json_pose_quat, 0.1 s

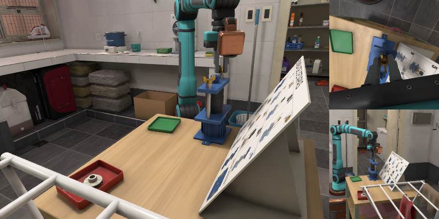R 567 154 1016, 0 0 -100, -19 98 0, 17. Camera 1333 107 1170, -91 -18 -36, -18 98 -5
{"arm": {"position": [0.567, 0.154, 1.016], "rotation": [0.001, -0.093, 0.996, 0.002], "gripper": 0.017}}

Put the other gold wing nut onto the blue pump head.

{"arm": {"position": [0.567, 0.154, 1.014], "rotation": [0.001, -0.036, 0.999, 0.000], "gripper": 0.000}}
